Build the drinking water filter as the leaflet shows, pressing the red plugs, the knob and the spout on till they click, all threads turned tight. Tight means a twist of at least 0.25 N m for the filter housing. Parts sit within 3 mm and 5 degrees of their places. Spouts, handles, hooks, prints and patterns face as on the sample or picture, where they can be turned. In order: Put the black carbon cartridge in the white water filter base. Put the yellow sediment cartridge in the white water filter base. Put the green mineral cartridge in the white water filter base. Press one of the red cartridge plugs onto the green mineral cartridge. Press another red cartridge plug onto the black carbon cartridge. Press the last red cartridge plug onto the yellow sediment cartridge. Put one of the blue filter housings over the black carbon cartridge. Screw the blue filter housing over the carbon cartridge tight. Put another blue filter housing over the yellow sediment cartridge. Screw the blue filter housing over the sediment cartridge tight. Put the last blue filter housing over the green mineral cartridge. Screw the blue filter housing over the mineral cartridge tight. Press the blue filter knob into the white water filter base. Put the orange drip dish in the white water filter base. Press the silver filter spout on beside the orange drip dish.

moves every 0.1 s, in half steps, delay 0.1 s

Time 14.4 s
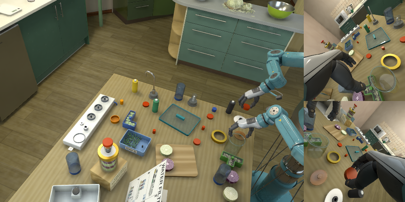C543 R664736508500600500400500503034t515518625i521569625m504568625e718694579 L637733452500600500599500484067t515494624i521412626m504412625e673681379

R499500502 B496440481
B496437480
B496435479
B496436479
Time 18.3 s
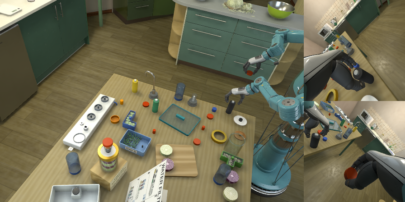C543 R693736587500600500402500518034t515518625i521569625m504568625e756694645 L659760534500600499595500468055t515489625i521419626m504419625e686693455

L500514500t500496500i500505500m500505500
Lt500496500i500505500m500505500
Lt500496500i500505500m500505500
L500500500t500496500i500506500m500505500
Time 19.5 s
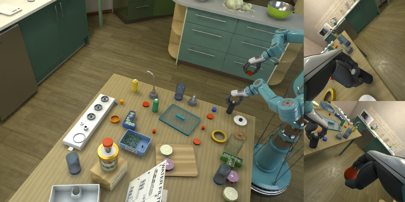C543 R693736587500600500402500518034t515518625i521569625m504568625e756694645 L659763534500600500595500468031t515478624i521433625m504433625e687695456

L500494500t503476493i499516495m500508497
L500472500i499517495
L498444499t503476494i499518495
L496420495t503475493m501509497e487458485
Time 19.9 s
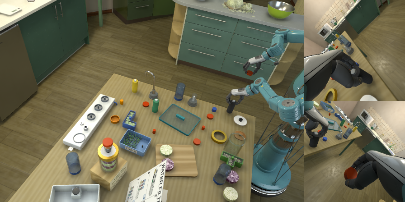C543 R693736587500600500402500518034t515518625i521569625m504568625e756694645 L659757534500600500595500468030t515478624i521432625m504433625e686693455

L495404491t503474492i500519494e485448481
L493398482e490446474
L491400475e495448471
L488402470e499446466
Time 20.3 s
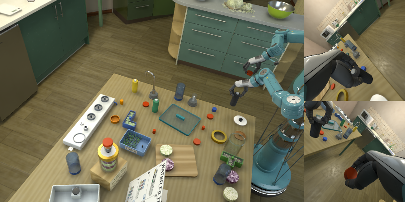C543 R693736587500600500402500518034t515518625i521569625m504568625e756694645 L658739531500600500595500468030t515478624i522433626m505433625e684684451

L487404465
L485404461
L485406458
L483408457
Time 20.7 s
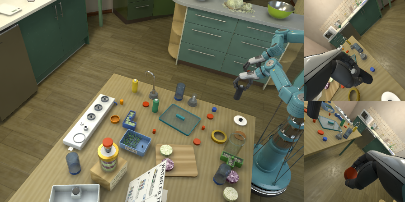C543 R693736587500600500402500518034t515518625i521569625m504568625e756694645 L654716523500600500595500468030t515478624i522433626m505433625e686671441

L482412455
L485422461
L487436467
L492462481
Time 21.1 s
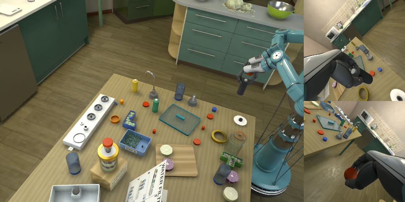C543 R693736587500600500402500518034t515518625i521569625m504568625e756694645 L651699514500600500595500468030t515478624i522433626m505433625e688665435

hold
hold
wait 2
Rt502521495m500492497
B503495504
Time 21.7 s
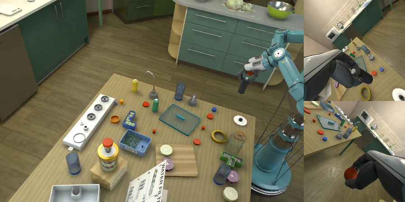C543 R693736587500600500402500518034t515518625i521569625m504568625e756694645 L651698513500600500595500468030t515478624i522433626m505433625e689664435

B509485511
B516473519
B522464525
B527457531
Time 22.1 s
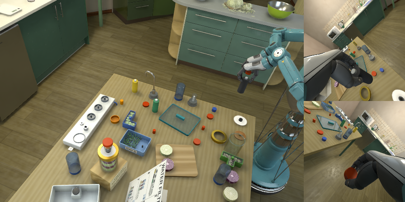C543 R690736590500600501401500515034t516518624i521569625m504567624e750694652 L650698515500600500596500471030t515478624i522433626m505433625e690664439

Lt504474493i498519494 B531451535
B533448537
B533448538
B532449537
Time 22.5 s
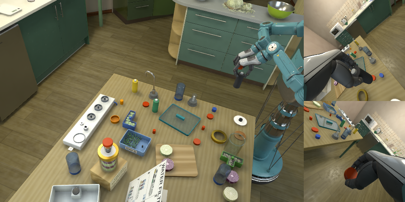C543 R679736605500600500400500505034t516518624i521569625m504567624e732694672 L646698527500600500598500482030t515478624i522433626m505433625e695664454

B529453534
B525459530
B521467524
B515476517
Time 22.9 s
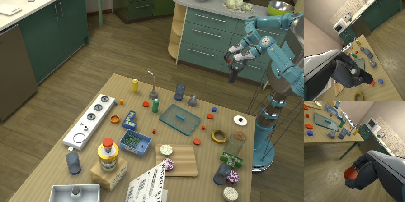C543 R664736620500600500400500493034t516518624i521569625m504567624e708694693 L641698538500600500600500493030t515478624i522433626m505434625e698664472

B508486510
B503495504
B503498503
B507495506
